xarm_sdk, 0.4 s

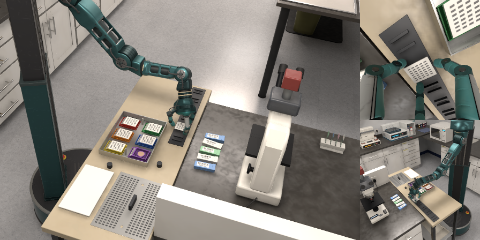R 505 -326 914, 0 0 -100, -2 100 0, 68, tips 0 -42 152, 37 21 153, -36 21 153. Base. Camera 94 -1601 2136, 22 71 -66, 97 -23 8
arm.set_servo_cartesian([505.4, -325.8, 913.8, 179.8, 0.1, -179.1])
arm.set_gripper_position(391)
arm.move_thumb(0.0, -42.4, 152.5)
arm.move_index(36.7, 21.2, 152.8)
arm.move_middle(-36.4, 21.0, 152.6)
base.move(0.0, 0.0, 0.0)

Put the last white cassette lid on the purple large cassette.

arm.set_servo_cartesian([504.9, -325.7, 912.5, 179.9, 0.2, -179.1])
arm.set_gripper_position(338)
arm.move_thumb(0.0, -37.4, 152.5)
arm.move_index(31.7, 18.2, 152.8)
arm.move_middle(-32.3, 18.0, 152.6)
